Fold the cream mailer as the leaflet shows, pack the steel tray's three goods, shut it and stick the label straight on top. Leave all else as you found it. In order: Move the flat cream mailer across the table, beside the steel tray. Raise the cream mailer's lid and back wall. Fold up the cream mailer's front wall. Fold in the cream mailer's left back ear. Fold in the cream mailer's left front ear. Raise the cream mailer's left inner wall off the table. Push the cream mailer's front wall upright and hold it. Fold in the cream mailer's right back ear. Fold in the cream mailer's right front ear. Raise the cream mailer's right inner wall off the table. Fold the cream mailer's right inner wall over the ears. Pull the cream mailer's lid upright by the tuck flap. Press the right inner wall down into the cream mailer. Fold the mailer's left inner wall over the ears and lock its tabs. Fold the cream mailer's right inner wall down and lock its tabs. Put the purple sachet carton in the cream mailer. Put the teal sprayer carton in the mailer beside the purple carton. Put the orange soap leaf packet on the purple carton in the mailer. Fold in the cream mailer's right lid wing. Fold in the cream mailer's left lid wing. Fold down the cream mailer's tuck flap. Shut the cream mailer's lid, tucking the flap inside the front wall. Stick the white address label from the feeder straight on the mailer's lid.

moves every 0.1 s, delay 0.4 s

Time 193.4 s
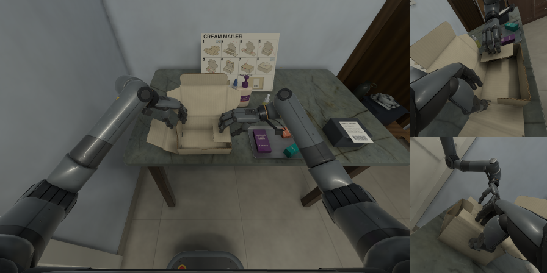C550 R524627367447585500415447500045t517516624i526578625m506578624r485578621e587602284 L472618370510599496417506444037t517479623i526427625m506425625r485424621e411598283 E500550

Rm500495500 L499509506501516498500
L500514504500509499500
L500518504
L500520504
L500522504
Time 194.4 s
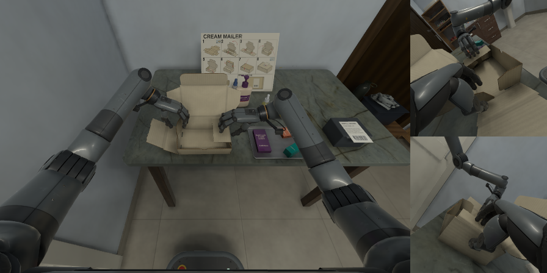C550 R524627367447585500415447500045t517516624i526578625m506578625r485578621e587602284 L470630376514599492401514496040t517481623i526425625m506425625r485424621e422589296 E500550

Lt500497500i500503500m500503500r500504500
Rm500494500 Lt500495500i500505500m500505500r501506500
Lm500505500r501506500
Rm500494499 Lt500496500i500505500m500505500r501506500
Rm500494499 Lt500496500i500505500m500505500r501506500
Li500505500m500505500r501506500
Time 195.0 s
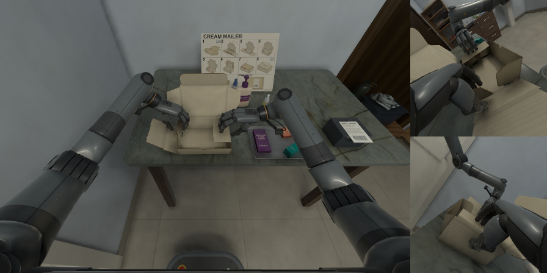C550 R524627367447585500415447500045t517516624i526578625m506578625r485578621e587602284 L470632376514599492401514495037t517480623i526426625m506427625r485426621e422590296 E500550

Lt500496500i500505500m500505500r501506499
Lt500496500i500505500m500505500r501506499
Lt500496500i500505500m500505500r501506500
Lt500496500i500505500m500505500
Lt499500500i500505500m500505500r500499500
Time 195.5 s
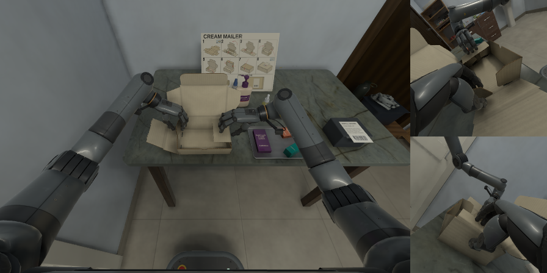C550 R524627367447585500415447500045t517516624i526578625m506578625r485578621e587602284 L470632376514599492401514495022t517474624i525435625m506435625r486437621e422590296 E500550

Li500505500m500505500
Lt500501500i499505500m500506500
Li499506500m500506500
Lt501492499i500504499m500502499r500502499
Lt502477493i499511495m500505497r500504499
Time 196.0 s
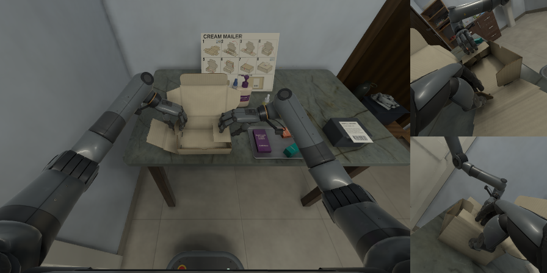C550 R524627367447585500415447500045t517516624i526578625m506578625r485578621e587602284 L471632376514599492401514496012t517471624i525442625m506442625r486439622e422590296 E500550

Lt503471489i499513493m500507495
Lt503475489i499511494m500511494r500505498
Rm500494499 Lt504474488i499513493m500513493r501507498
L500500501t504472486i499515492
Lt504471485m500514492
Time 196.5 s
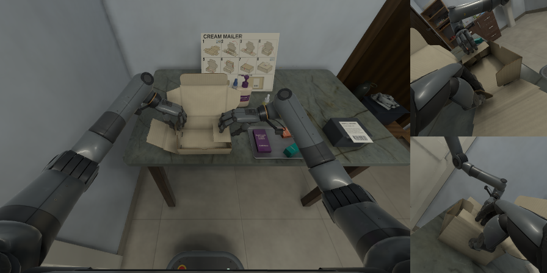C550 R524627367447585500415447500045t517516624i526578625m506578625r485578621e587602284 L471632376514599492401514496000t517464623i524451623m506446625r486439621e422590296 E500550

L500500501t505469485i499517491m500515492r500506498
L500500502r500506498
L501500502
hold
L501500501
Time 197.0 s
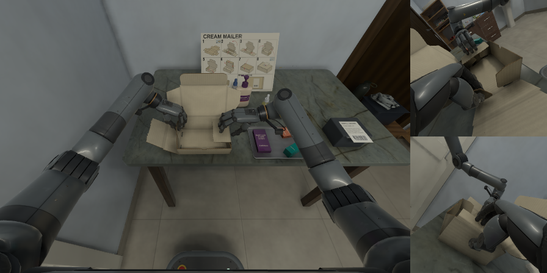C550 R524627367447585500415447500045t517516624i526578625m506578625r485578621e587602284 L471632376514599492401514496000t517463622i524451623m506446624r486441621e422590296 E500550

L501500501
L502500501
hold
L501500502i498519490r500504498
hold
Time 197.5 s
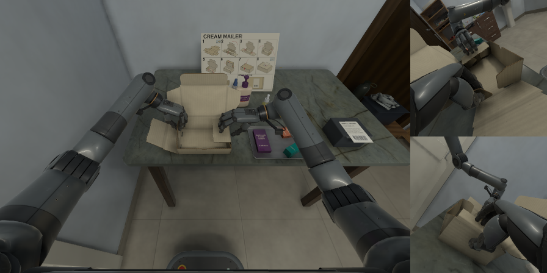C550 R524627367447585500415447500045t517516624i526578625m506578624r485578621e587602284 L472632376514599492401514496000t517463622i524450623m506447624r487443620e423590297 E500550

hold
hold
L500502499503500500500
L500503497506500500500
L499504496508500500500
L500504495509500500500
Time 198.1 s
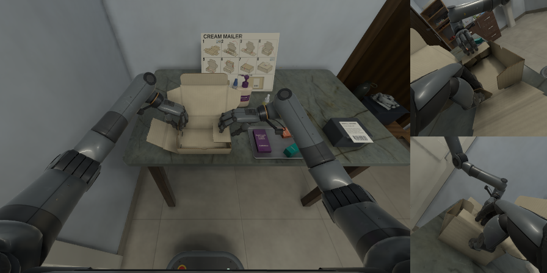C550 R524627367447585500415447500045t517516624i526578625m506578624r485578621e587602284 L473632376514599492401514496000t517463622i524450623m506448624r487444620e423590297 E500550

L500504495509500500500
L500504495509500500500
L500505495509500500500r500502500
L500505495509500500500
L500505496508500500500
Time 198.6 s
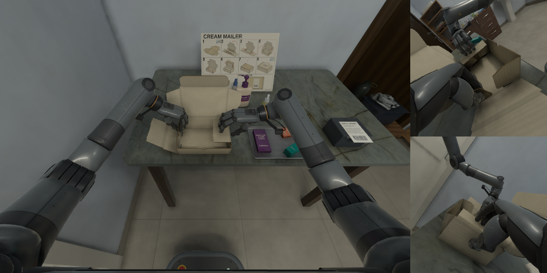C550 R524627367447585500415447500045t517516624i526578625m506578624r485578621e587602284 L473634375514599505401514498000t517463622i524450623m506448624r487444620e418595290 E500550

L500504497507500500500r500503499
L501503498
Rm500495500
L500502500
L500502500
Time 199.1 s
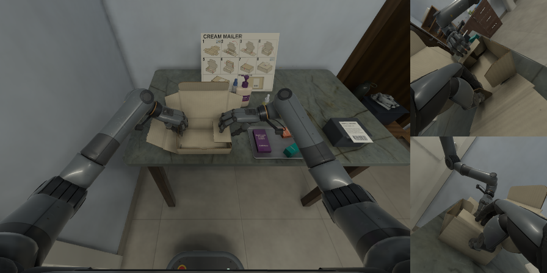C550 R524627367447585500415447500045t517516624i526578625m506577624r485578621e587602284 L473635373513597520401513500000t517463622i524450623m506448624r487444620e415599284 E500550

Rt500503500i500496500m500498501r500497500 L500502500500500500500
R501505500500501499500t500505500i499494500m500500501r500495500 L500504499502500500500
R502504499501502500500r500495500 L501505499503500500500t504470485i498520489m500513493
R502504499502503501500i500497499m500499500r500495500 L501505499502500500500
R502503499503503501500t500504499i500496499m500498500 L500505500
R503503499503502501500
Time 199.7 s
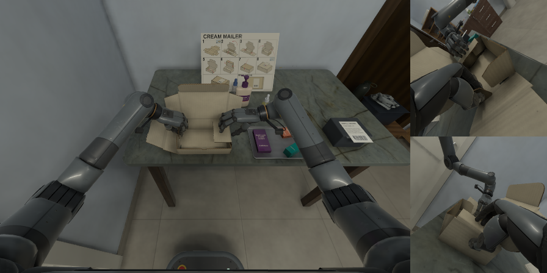C550 R524627367447585500415447500044t517517624i526577625m506577624r485577621e587602284 L473635373513596523401513500000t517463622i524450623m506448624r487445620e414600282 E500550

R503503499503502501500 L500505500
hold
hold
hold
R501505501500501499500t500497501i500499500m500502500r500503501
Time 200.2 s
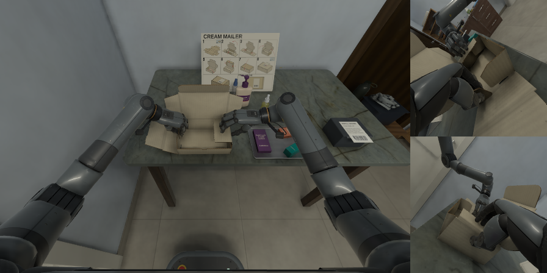C550 R525627366444583507417444501036t517524623i526576625m506577625r485571621e588605279 L473636373513596527401513501000t517463622i524450623m506448624r487445620e414601281 E500550

R502506500500503498500t500484503i501509502m500512501r499515502
R503506498499509497500t500473501i502520501m500520500r498523502
R502505497499514496500t500470498i502522499m500524499r498522500
R502503495500516496500i502518498m500517499r498518498
R501500494500518496500i501513497r499513498
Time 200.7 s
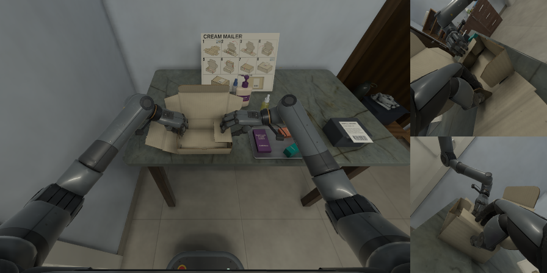C550 R526627366444582510417444502040t517522623i526577625m506578625r485573622e588605278 L473636373513596527401513501000t517463622i524450623m506448624r487445620e414601281 E500550

R501500493499519496500i501510496
R501500493498518496500i500503499
R499500493498518496500i500498501
R499500494498518496500
R499500493498518496500i500496501
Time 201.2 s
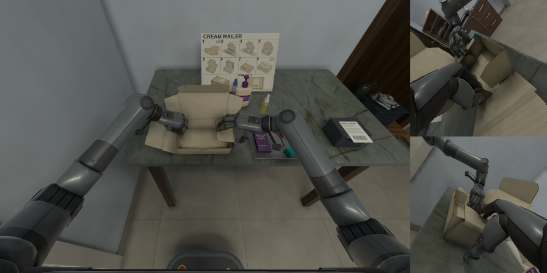C550 R527629364457587524418451530096t517489622i529607623m506605625r482604621e593611263 L473636373513596526401513501000t517463622i524450623m506449624r487445620e414601281 E500550

R499500493498518496500i500497501 Lt504470486i498521488
R499500494497518497500i500497501
R499501494496518497500i500496501
R498501494495518498500
R498501494495518498500i500496501
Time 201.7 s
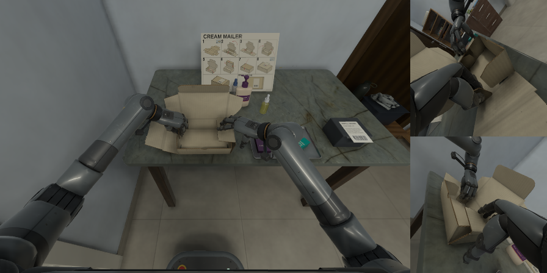C550 R528629360471590532428458555096t517489622i529607623m506605625r482605621e593614253 L473636373513596527401513501000t517463622i524450623m506449624r487445620e414601281 E500550

R497501494495518498500
R497502494494517499500i500496501
R496502494494517501500e479505494
R495503494495517502500e488503496
R495503495495515505500i500495501e495502498
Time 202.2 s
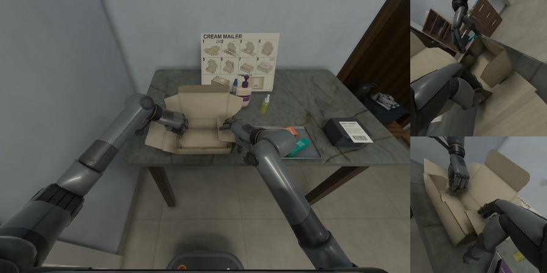C550 R527628356485594532450465579096t517489622i529605623m506605625r482605621e580621245 L473636373513596527401513501000t517463622i524451623m506449624r487446620e414601281 E500550

R496503497494512508500i499494502e497501500
R497503499495509512500i499492502m500497500e500500498
R499503499496506515500i499491503e508498495
R501503499497504517500i499492502m500496501
R501504500497502517500m500495501e504500490
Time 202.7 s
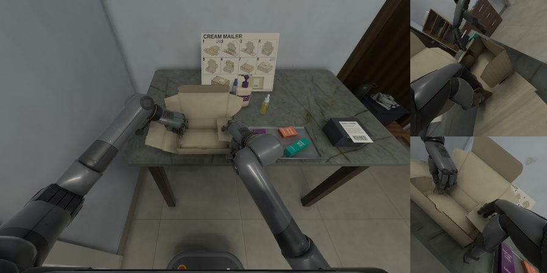C550 R524628352486595527481471594096t517489622i529603624m506607624r482605621e570624242 L473636373513596527401513501000t517463622i524451623m506449624r487446620e414601281 E500550

R502504501497500518500e505500491
R503505501498498519500i500503499r500499500
R503506500498497519500i501509498m500495501r500498500
R502507501498496518500i501510498
R502507501498495517500r500496501 Lr500501500
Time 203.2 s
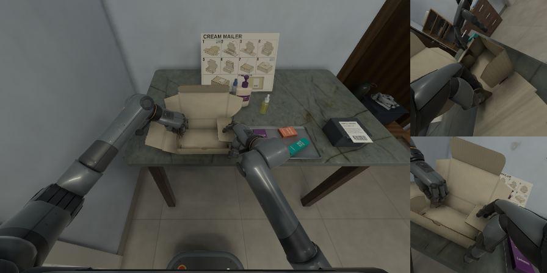C550 R523627352462589525496471596095t517489622i528594626m506607624r482606621e572624238 L473636373513596527401513501000t517463622i524451623m506449624r487446620e414601281 E500550

R503507501497495515500m500497501r501494502
R502507501497496509500m500498501
Rr501493502
hold
Rm500499500r501492502
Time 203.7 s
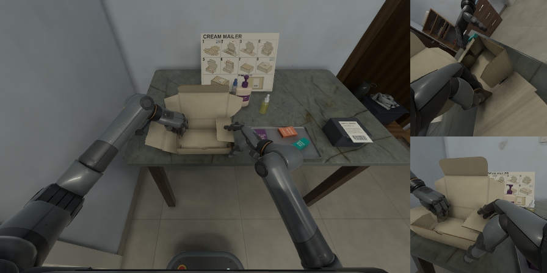C550 R524626352433571523501470595096t517489622i529604624m506604625r482609620e577622233 L473636373513596527401513501000t517463622i524451623m506449624r487446620e414601281 E500550

Rt500507501i500498501m500497500 Li498522487
R498506502498499500500t500513501i499492500m500493499r501488501
R498506503t500515501i499488501m500489500r501486501
R498506503499499501500t500512500i499489500m500488500r501486501
R498506503t500505500i499490500m500487501r501486501
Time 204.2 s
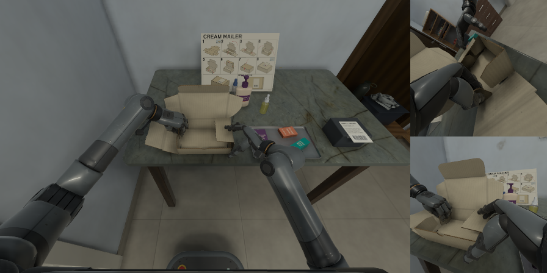C550 R525626352429567522501470595096t517491623i529604624m506604625r482607620e579622233 L473636373513596527401513501000t517463622i524451623m506449624r487446620e414601281 E500550

R499506503499499500500t500504500i500497500m500488500r501486501
R499506503499499500500t500502500i500497500m500488500r501494501
R498507503499499501500t500510500i500501500m500501500r500495500
R498507503499499500500t501516499i500497500m500501500
R499507504499499500500t501520498i500494500m500499500
